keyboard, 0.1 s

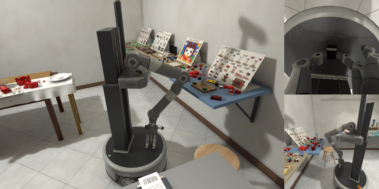R 11 1103 1264, -11 99 1, -11 0 -99, 27, tips 0 -27 176, 30 98 175, 0 23 178, -30 98 175. Base. Camera 1427, -3 45 89, 100 7 0

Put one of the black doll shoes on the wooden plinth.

> d1 r2 x15
